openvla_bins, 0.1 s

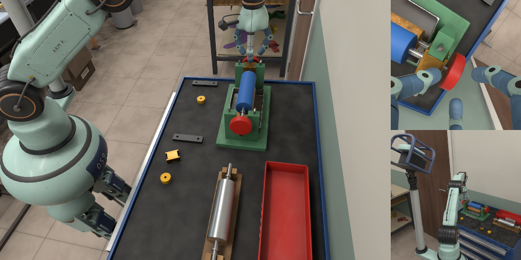R 174 -239 841, 12 67 74, 22 -74 64, 43, tips 0 -28 146, 26 15 147, -26 15 146. Base. Camera 1572, -12 -67 -74

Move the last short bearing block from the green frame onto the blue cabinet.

126 132 122 128 128 128 79 128 127 128 128 128 128 128 128 128 128 128 128
